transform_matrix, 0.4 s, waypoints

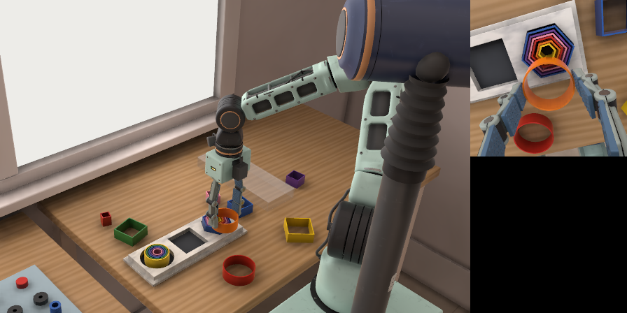R 436 -59 84, -1 0 -100, 0 -100 0, 66. Base. Camera -376 784 970, 58 -62 -52, -70 -71 7
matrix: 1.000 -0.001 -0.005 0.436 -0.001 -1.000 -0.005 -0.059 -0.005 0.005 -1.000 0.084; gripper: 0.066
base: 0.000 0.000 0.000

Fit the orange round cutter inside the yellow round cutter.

matrix: 1.000 -0.001 -0.003 0.465 -0.001 -1.000 0.001 0.079 -0.003 -0.001 -1.000 0.083; gripper: 0.064
